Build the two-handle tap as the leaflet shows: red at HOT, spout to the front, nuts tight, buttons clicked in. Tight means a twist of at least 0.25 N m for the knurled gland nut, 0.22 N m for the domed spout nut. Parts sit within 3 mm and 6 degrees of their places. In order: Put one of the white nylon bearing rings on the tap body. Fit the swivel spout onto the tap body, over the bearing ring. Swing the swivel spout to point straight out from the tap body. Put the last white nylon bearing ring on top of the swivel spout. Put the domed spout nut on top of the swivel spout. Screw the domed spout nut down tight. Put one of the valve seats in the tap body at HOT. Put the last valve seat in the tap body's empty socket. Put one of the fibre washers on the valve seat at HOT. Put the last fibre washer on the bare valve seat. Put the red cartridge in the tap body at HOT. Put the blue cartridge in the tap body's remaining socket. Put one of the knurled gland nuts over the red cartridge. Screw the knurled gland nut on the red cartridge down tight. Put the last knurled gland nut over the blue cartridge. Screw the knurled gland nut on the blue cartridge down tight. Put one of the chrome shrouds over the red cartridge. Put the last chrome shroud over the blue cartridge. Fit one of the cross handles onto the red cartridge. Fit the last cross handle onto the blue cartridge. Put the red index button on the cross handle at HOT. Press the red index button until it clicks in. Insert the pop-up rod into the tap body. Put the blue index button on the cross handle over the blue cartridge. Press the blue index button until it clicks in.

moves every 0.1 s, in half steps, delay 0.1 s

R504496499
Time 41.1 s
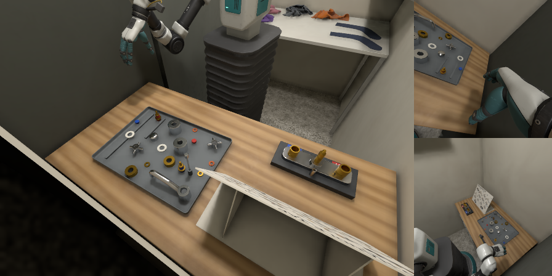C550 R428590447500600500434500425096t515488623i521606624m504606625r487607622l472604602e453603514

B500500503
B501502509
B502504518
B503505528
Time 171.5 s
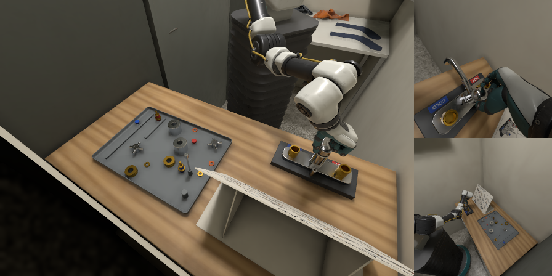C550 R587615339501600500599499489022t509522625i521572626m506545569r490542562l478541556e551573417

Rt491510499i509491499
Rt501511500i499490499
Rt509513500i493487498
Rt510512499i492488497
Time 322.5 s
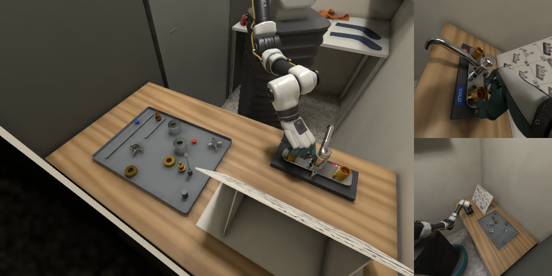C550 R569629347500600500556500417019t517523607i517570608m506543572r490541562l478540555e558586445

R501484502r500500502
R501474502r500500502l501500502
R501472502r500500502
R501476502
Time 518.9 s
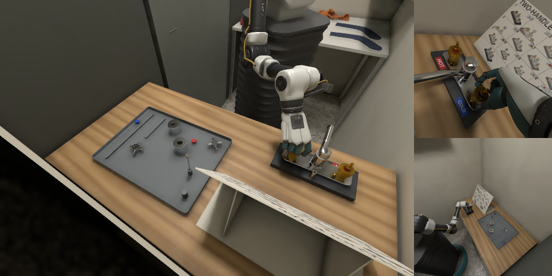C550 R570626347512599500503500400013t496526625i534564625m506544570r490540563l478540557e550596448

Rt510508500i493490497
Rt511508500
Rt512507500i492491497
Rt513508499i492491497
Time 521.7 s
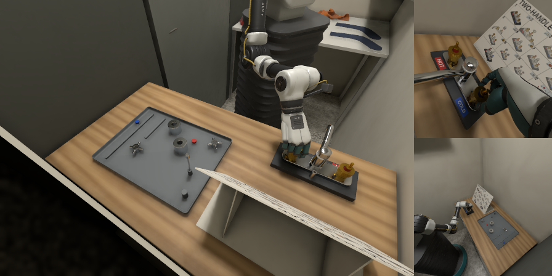C550 R570626347512599500503500400022t510520625i520570626m506544570r490540563l478540557e549596448

Rt504500500i496501500
Rt501497500i498504500
Rt500496500i499505500
Rt497497500i504503500
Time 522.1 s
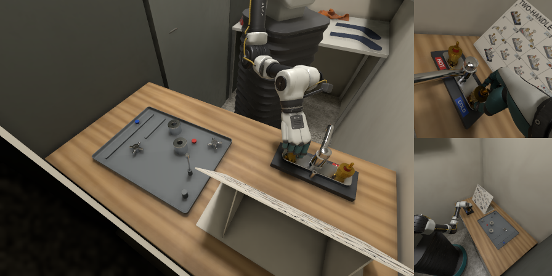C550 R570626347512599500503500400026t514518625i515573626m506544570r490540563l478540557e550596449

Rt489500500i511499500
Rt483505500i517494500
Rt483508499i516492499
Rt491510499i509491499
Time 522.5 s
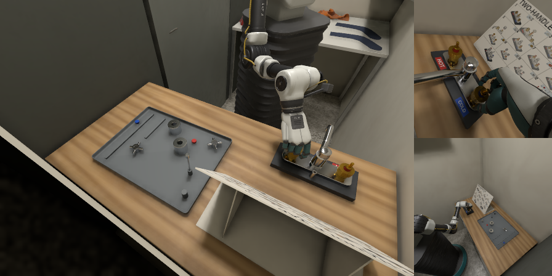C550 R570626347512599500503500400025t501518625i529571626m506544570r490540563l478540557e550596448

Rt501511500i500490499
Rt508513500i493487498
Rt509513499i492488497
Rt511508500i493490497
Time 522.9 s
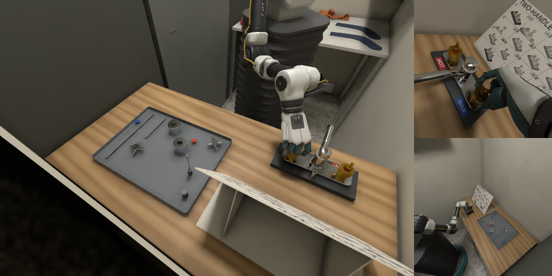C550 R570626347512599500503500400011t497527625i533564625m506544570r490540563l478540557e550596448

Ri493491497
Rt513507500i492491497
Rt513508499i491491497
Rt514509498i491491497
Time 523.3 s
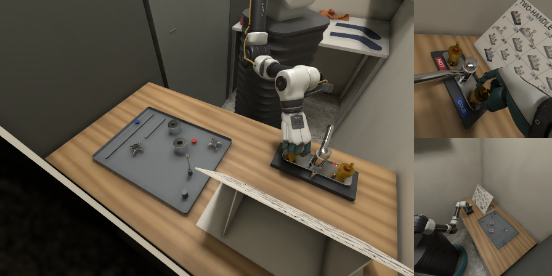C550 R570626347512599500503500400016t501524625i529566626m506544570r490540563l478540557e550596448

Rt514510497i491490496
Rt513512497i492489496
Rt512513497i494488497
hold
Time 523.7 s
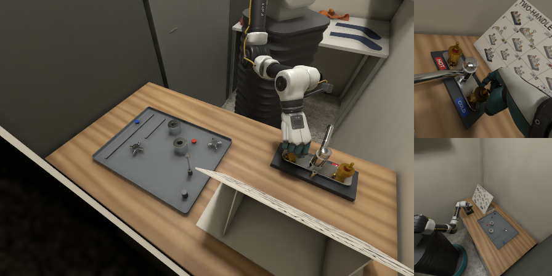C550 R570626347512599500503500400022t511519625i518570625m506544570r490540563l478540557e550596448

Rt503499500i498503500
Rt500496500i499505500
Rt498496500i502504500
Rt491498500i508501500
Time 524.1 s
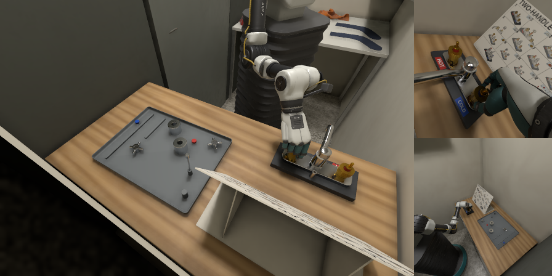C550 R570626347512599500503500400027t515517625i515574625m506544570r490540563l478540557e549596449

Rt485503500i515497500
Rt482508500i517493500
Rt488509500i512492500
Rt497511499i503490499
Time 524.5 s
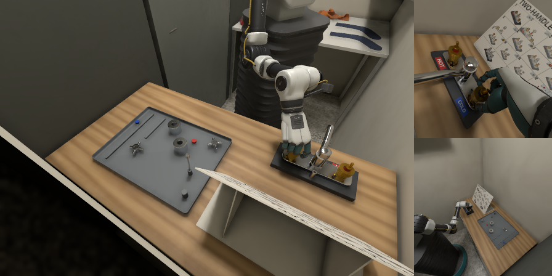C550 R570626347512599500503500400022t497520625i533570626m506544570r490540563l478540557e550596448

Rt506513500i495488498
Rt509513499i492487497
Rt511508500i493490497
Ri493490497
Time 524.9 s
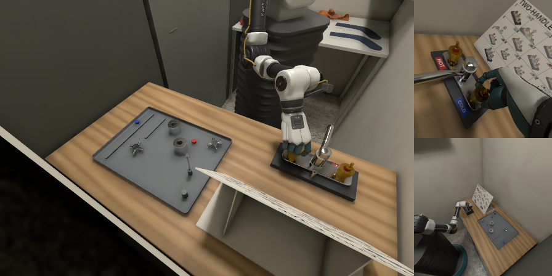C550 R570626347512599501503500400011t497528624i533564625m506544570r490540563l478540557e550596448

Rt512507500i492491497
Rt513508499i492491497
Rt513509498i491491496
Rt514510498i491490497
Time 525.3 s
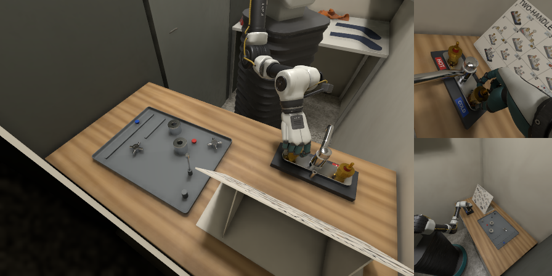C550 R570626347512599500503500400017t502523625i528567626m506544570r490540563l478540557e550596448

Rt513511497i491489496
Rt512513497i493489497
R501496504t510514497i496488497
Rt503499499i497501500
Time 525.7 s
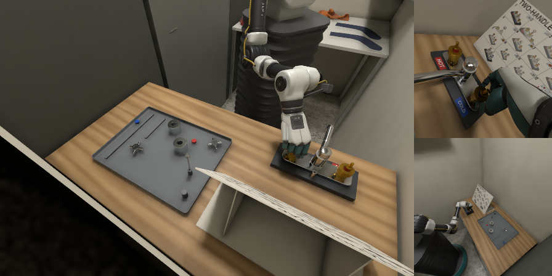C550 R570626347512599500503500400022t514520625i516570625m506544570r490540563l478540557e549596449

Rt501496499i499504500
Rt500496500i500505500
Rt495498500i505503500
Rt487501500i512499500
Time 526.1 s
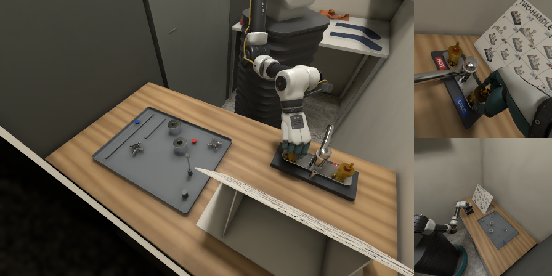C550 R570626347512599500503500400028t514516624i515574625m506544570r490540563l478540557e550596449

Rt482506500i517494500
Rt484508500i515492500
Rt493510500i507491499
Rt503512500i498489499
